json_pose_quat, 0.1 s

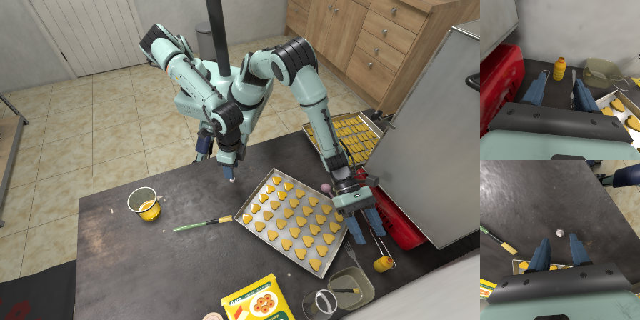R 305 233 64, 0 0 -100, -99 -14 0, 39. L 353 665 59, 67 64 -37, 69 -72 0, 54. Camera 703 454 693, -56 -26 -79, -40 91 -2
{"right": {"position": [0.305, 0.233, 0.064], "rotation": [0.000, -0.756, 0.655, -0.001], "gripper": 0.039}, "left": {"position": [0.353, 0.665, 0.059], "rotation": [0.208, -0.768, -0.311, -0.520], "gripper": 0.054}}

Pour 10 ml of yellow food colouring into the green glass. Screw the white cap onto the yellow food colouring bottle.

{"right": {"position": [0.304, 0.232, 0.058]}, "left": {"position": [0.359, 0.671, 0.057]}}
